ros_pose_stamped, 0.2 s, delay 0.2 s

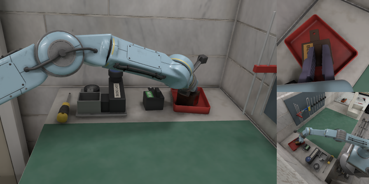R 809 384 76, 57 59 -58, 72 -69 1, 13. Base. Camera 503 -332 433, 13 88 -45, 99 -12 5
pose: {position: {x: 0.8092, y: 0.3842, z: 0.0759}, orientation: {x: -0.815, y: -0.352, z: -0.425, w: 0.178}}
gripper: {position: 0.0135}
base: {forward: 0.0000, left: 0.0000, turn_left: 0.000}

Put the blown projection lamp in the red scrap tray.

pose: {position: {x: 0.8088, y: 0.3840, z: 0.0715}, orientation: {x: -0.815, y: -0.351, z: -0.425, w: 0.179}}
gripper: {position: 0.0003}
